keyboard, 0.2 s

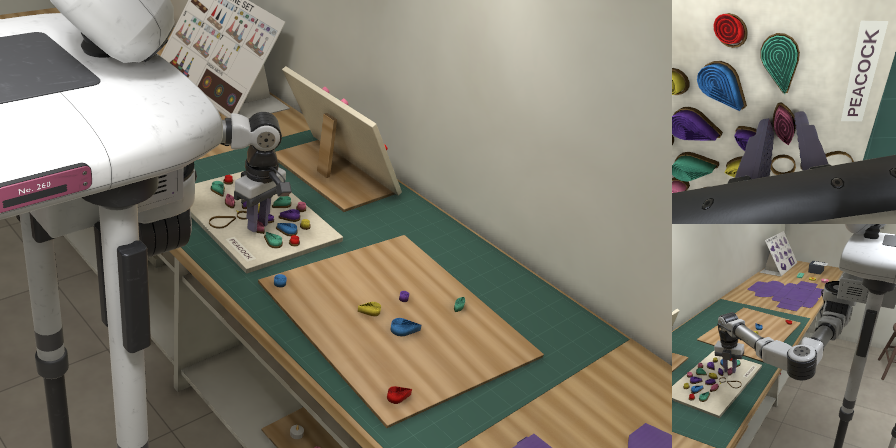R -57 1009 1499, 0 100 0, -63 0 -77, 24. Base. Camera 1843, 6 55 83, 99 -11 0

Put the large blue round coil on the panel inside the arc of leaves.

> r5 s1
